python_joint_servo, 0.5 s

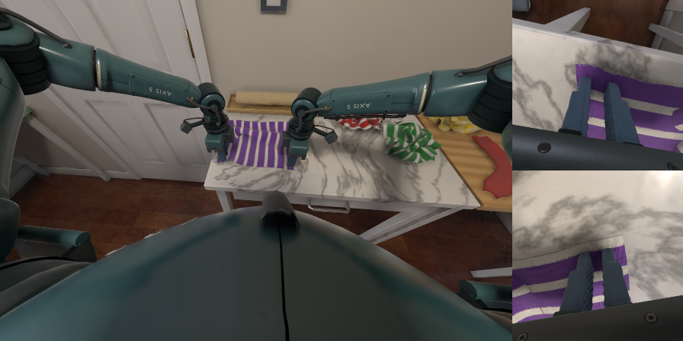R joints 96 21 -116 90 -83 67 -23, 470 -76 854, -1 1 -100, -100 1 1, 11. L joints 103 30 -127 95 -79 59 -32, 472 155 854, 0 -1 -100, 100 0 0, 15. Torso joints 383. Base. Head 6 54. Camera 101 7 1301, 58 6 -81, 10 -100 0
right.servo_j([1.669, 0.366, -2.016, 1.570, -1.455, 1.161, -0.406])
right.gripper.move(0.011)
left.servo_j([1.803, 0.525, -2.211, 1.667, -1.387, 1.031, -0.551])
left.gripper.move(0.015)
torso.move(0.383)
base.move(0.000, 0.000, 0.000)
head.move(0.098, 0.951)

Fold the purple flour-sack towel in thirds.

right.servo_j([1.662, 0.359, -2.014, 1.549, -1.448, 1.166, -0.422])
left.servo_j([1.793, 0.521, -2.208, 1.647, -1.380, 1.034, -0.568])
left.gripper.move(0.011)
head.move(0.099, 0.949)
